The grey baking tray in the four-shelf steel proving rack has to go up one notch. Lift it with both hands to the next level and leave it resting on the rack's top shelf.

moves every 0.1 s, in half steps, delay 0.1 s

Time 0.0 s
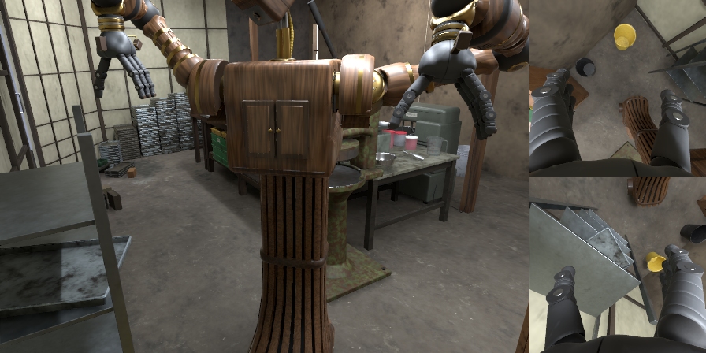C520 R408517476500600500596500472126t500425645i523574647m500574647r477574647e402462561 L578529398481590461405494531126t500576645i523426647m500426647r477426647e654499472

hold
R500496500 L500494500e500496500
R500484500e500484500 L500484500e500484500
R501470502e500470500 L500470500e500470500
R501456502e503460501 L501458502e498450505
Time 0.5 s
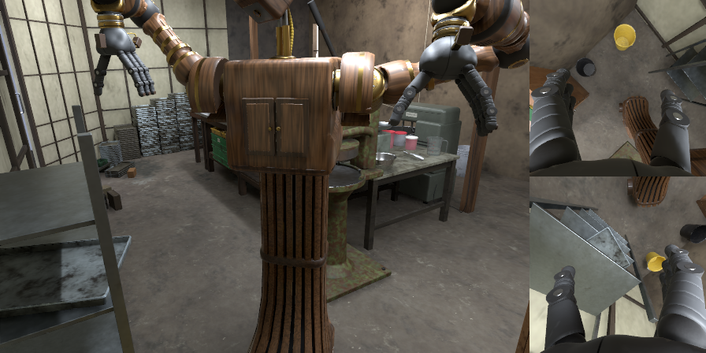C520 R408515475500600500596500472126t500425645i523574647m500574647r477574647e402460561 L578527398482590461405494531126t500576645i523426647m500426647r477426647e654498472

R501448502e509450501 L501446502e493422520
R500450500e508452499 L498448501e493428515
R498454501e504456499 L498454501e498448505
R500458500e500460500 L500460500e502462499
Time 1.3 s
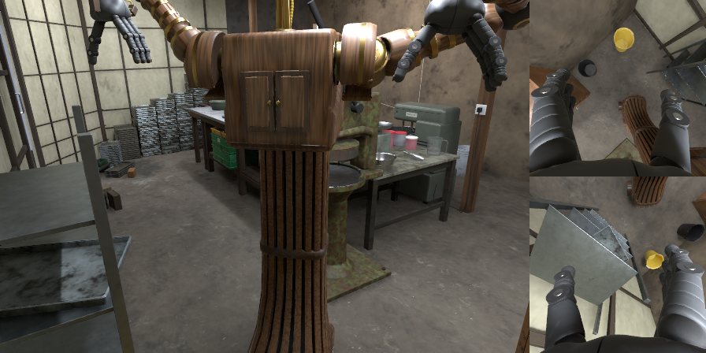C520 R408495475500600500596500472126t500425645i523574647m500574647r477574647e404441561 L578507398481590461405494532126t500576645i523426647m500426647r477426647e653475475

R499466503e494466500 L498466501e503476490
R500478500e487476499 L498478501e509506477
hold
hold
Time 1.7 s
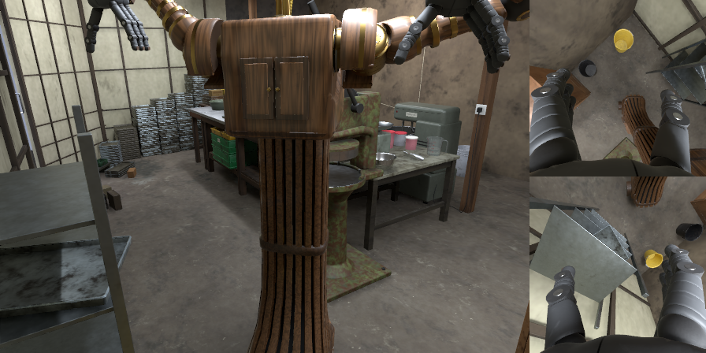C520 R408488476500600500596500472126t500425645i523574647m500574647r477574647e403434561 L578501399481590461405494532126t500576645i523426647m500426647r477426647e654471473

hold
hold
hold
R503510497499502498500t500506500i500494500m500494500r500494500 L498506505503496503500t500494500i500506500m500506500r500506500
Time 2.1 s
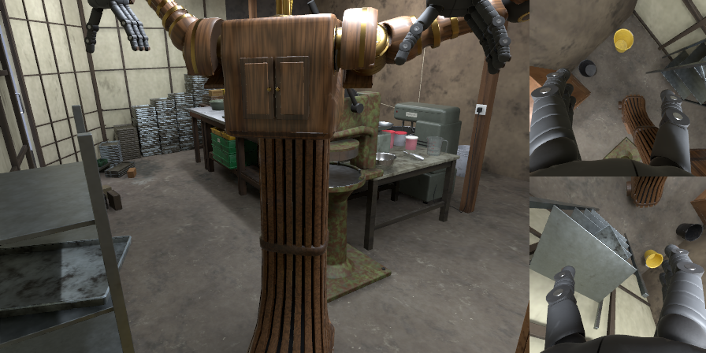C520 R408489475500600500596500472126t500425645i523574647m500574647r477574647e402434561 L578501398481590461405494531126t500576645i523426647m500426647r477426647e654471472

R509526484500506494500t500512500i500488500m500488500r500488500 L496516506508494505500t500488500i500512500m500512500r500512500
R519546467499514487500 L491530505514488508500t500488500i500512500m500512500r500512500
R527562453498520484500t500509499i500490499m500490499r500490499 L490542508519482510500t500490500i500511500m500511500r500511500
R531572452498524484500t500507499i500489499m500489499r500489499 L488548513523480510500t500493500i500511500m500511500r500511500
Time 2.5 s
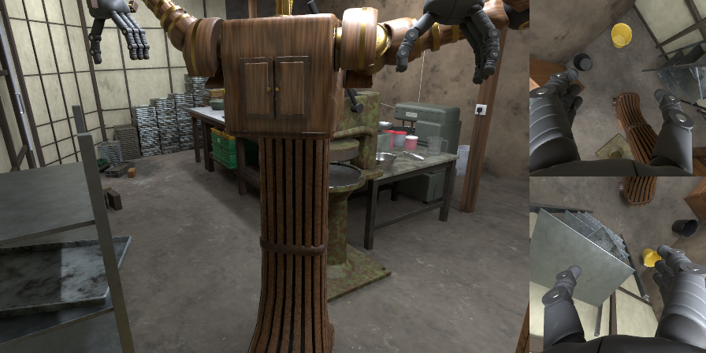C520 R411496470507600499593494465109t500435645i523562647m500562647r477562647e400434558 L577506400480592466404488523109t500565645i523438647m500438647r477438647e654475469

R536572450496526484500t500506500i500489500m500489500r500489500 L487550516524478512500t500494500i500511500m500511500r500511500e497558463
R536572450495526482500t500506500i500488500m500488500r500488500 L485548516523478510500t500494500i500511500m500511500r500511500e484634429
R538572447495526482500t500507500i500487500m500487500r500487500 L482548513523478510500t500493500i500511500m500511500r500511500e476634432
R536572443496526484500t500508500i500488500m500488500r500488500 L482550509525478510500t500492499i500511500m500511500r500511500e475590456
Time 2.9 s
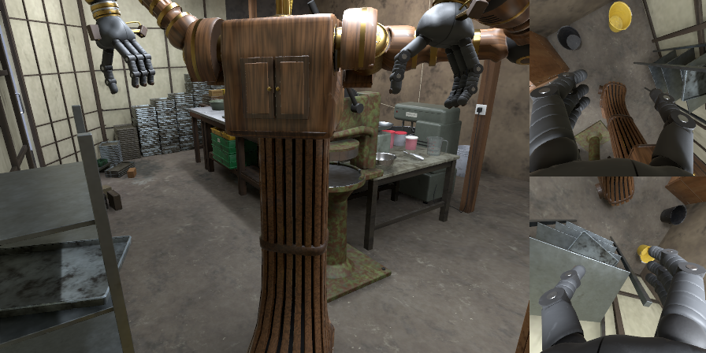C520 R419513459519598495583482448090t500442645i523549647m500549647r477549647e396431545 L573517404476595479403476504090t500558646i523450647m500450647r477450647e653495459

R538574447496526484500t500509500i500488500m500488500r500488500 L482552509527478509500t500492499i500511500m500511500r500511500e479570474
R539576455494526485500t500510499i500488500m500488500r500488500 L483548511526478507500t500491500i500512500m500512500r500512500
R538578460494526483500t500510500i500488500m500488500r500488500 L482546515524478508500t500490500i500511500m500511500r500511500
R537580462493526481500t500511500i500488500m500488500r500488500 L482544515524478508500t500490500i500505500m500505500r500505500
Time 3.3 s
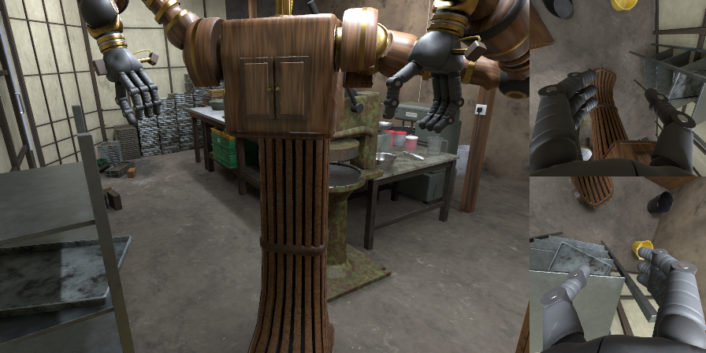C520 R427530448528595489569472433067t500451645i523535647m500535647r477535647e398427528 L568528406471596494406471482069t500550645i523463647m500463647r477463647e648514451

R537582467493526481500t500510500i500489500m500489500r500489500 L482544513526478507500t500490500i500504500m500504500r500504500
R534584470494528483500t500511500i500495500m500495500r500495500 L476546509526480507500t500489500
R529584474494530483500t500512500i500495500m500495500r500495500 L475546507526480507500t500498499i500503499m500503499r500503499
R521578481494530483500t500512500 L477546507526478507500t500487497i500508498m500508498r500508498
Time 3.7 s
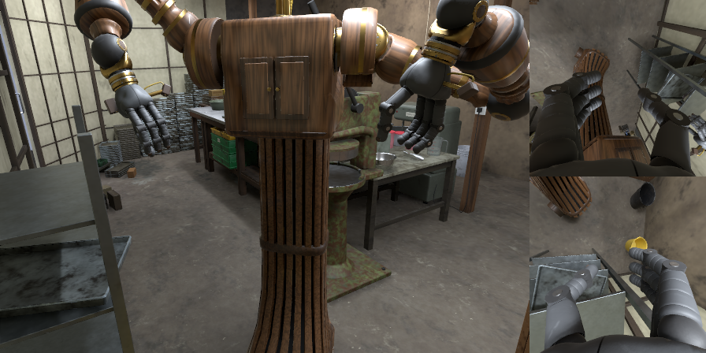C520 R435549441537590478549461422045t500462645i523525647m500525647r477525647e397430509 L564538409465594508412471461053t500539645i523468647m500468647r477468647e643526449

R511570489492528486500t500512500 L476542509524480506500t500495500i500501500m500501500r500501500
R504554499494524489500t500504499i500497500m500497500r500497500 L478532510519484504500t500490499i500504500m500504500r500504500
R499536503495518493500t500513496i500492498m500492498r500492498 L486522508514488503500t500500501i500497501m500497501r500497501
R499528503496516495500t500503499i500499500m500499500r500499500 L489518506511490502500
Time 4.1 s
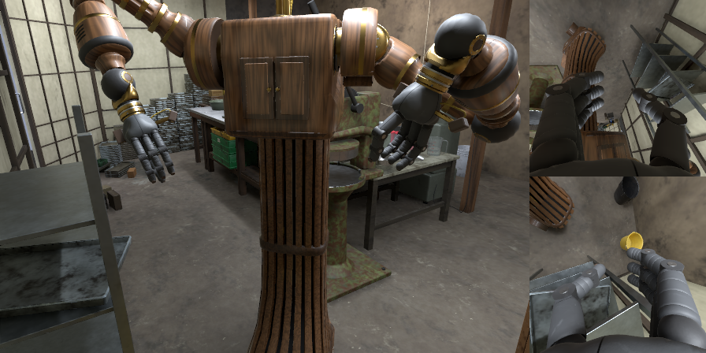C520 R437563439541585467529454416031t500472645i523521647m500521647r477521647e389441500 L559547410460590518420476445041t500531644i523472646m500472646r477472646e636539449

R503526501496514495500t500511498i500496499m500496499r500496499 L491520504511492502500i500497500m500497500r500497500
R498528501497514497500t500499502i500504501m500504501r500504501 L488522502512490504500
R493530503499516496500e474538510 L486522503512488504500
R488528509499518496500e468546523 L484522504513490501500
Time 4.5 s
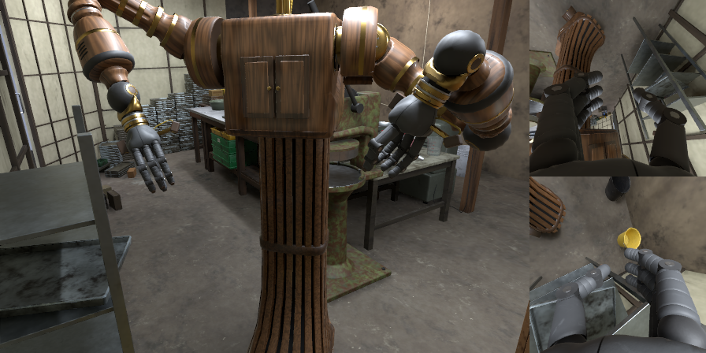C520 R437569439539583461518451415022t500479644i523519646m500519646r477519646e384448498 L556551411456587523425479437045t500533645i523470646m500470646r477470646e633544451

R485532512497522497500 L482524505516490502500
R480536516497524497500t500499500 L478528504519486504500
R477544524497530497500 L473538508523482504500
R472546528497534499500 L469542508526480505500
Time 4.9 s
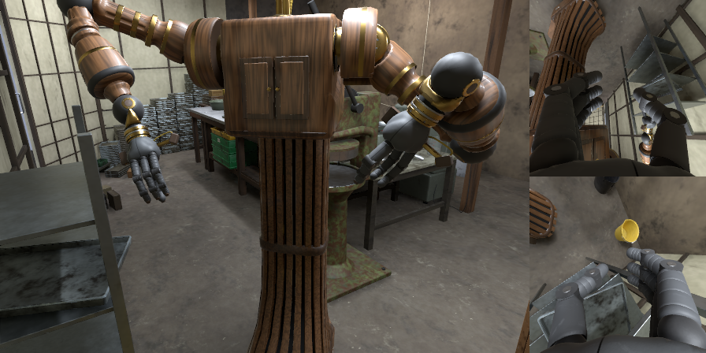C520 R433577441534581452501449414027t500477645i523521647m500521647r477521647e376459504 L551558412451582530432487427046t500533645i523469646m500469646r477469646e627552452

R468544529498534501500 L469542503527478505500
R469540531498532501500 L471542502527480503500
R470536533498532501500 L471540502525482503500
R470534535499532503500 L467540504525482503500
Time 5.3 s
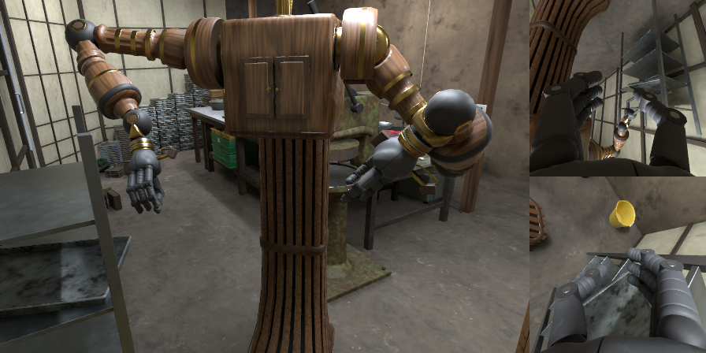C520 R426586448521580444479447418027t500476645i523521647m500521647r477521647e367480522 L544567413444573538445501416046t500533645i523469646m500469646r477469646e618563456

R474534538500532504500e505576575 L465540505526482501500
R476530533498532505500e530616623 L467540502526482501500
R481524524497528503500e548636638 L471536498524484502500
R483524523499528503500 L472532500522486500500
